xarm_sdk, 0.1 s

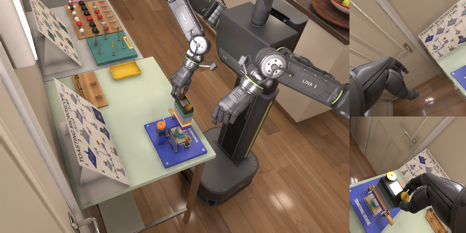R 407 8 248, -1 -1 -100, 98 18 -2, 25, tips 13 20 104, 21 57 105, 5 57 105, -8 36 47, -18 35 43. L 471 280 420, 0 0 -100, -100 4 0, 33, tips 13 -8 105, 12 -70 105, 5 -37 62, -9 -34 56, -18 -33 50. Base. Camera 926 606 1046, -41 -50 -76, -81 58 6
right.set_servo_cartesian([407.2, 7.7, 248.2, -179.1, 0.2, 100.4])
right.set_gripper_position(263)
right.move_thumb(12.9, 19.7, 104.4)
right.move_index(20.7, 57.3, 105.5)
right.move_middle(4.9, 57.2, 105.3)
right.move_ring(-8.5, 35.8, 46.9)
right.move_little(-18.1, 34.7, 42.8)
left.set_servo_cartesian([471.2, 280.0, 419.8, 179.9, -0.2, -92.4])
left.set_gripper_position(347)
left.move_thumb(13.0, -7.9, 104.5)
left.move_index(12.4, -70.2, 105.3)
left.move_middle(5.5, -36.7, 62.1)
left.move_ring(-8.6, -33.7, 55.7)
left.move_little(-18.2, -32.5, 49.9)
base.move(0.0, 0.0, 0.0)

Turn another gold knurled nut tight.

right.set_servo_cartesian([407.7, 6.9, 248.4, -179.2, -0.2, 134.5])
right.set_gripper_position(320)
right.move_thumb(12.9, 16.8, 104.5)
right.move_index(20.6, 59.8, 105.5)
right.move_middle(4.9, 60.2, 105.4)
right.move_ring(-8.5, 34.9, 47.7)
right.move_little(-17.6, 34.2, 43.6)
left.set_servo_cartesian([471.6, 279.8, 419.5, 179.9, -0.1, -92.4])
left.set_gripper_position(344)
left.move_thumb(12.9, -8.3, 104.5)
left.move_index(12.4, -70.3, 105.3)
left.move_middle(5.5, -36.7, 62.2)
left.move_ring(-8.6, -33.7, 55.9)
left.move_little(-17.4, -32.3, 49.3)
base.move(-0.1, 0.0, 0.0)
